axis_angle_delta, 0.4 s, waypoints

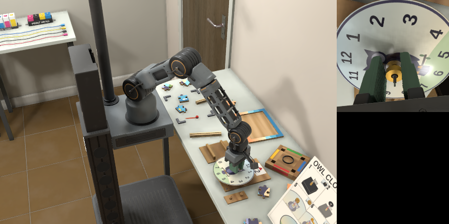R 353 -402 72, 0 0 -100, -92 -40 -1, 22. Base. Camera -225 -1431 1265, 22 76 -61, 95 -30 -3

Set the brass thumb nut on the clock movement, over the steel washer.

position: 0.0 0.0 -0.7; rotation: -0.89 -0.46 -0.03 0.1; gripper: 3.2
base: 0.0 0.0 0.0
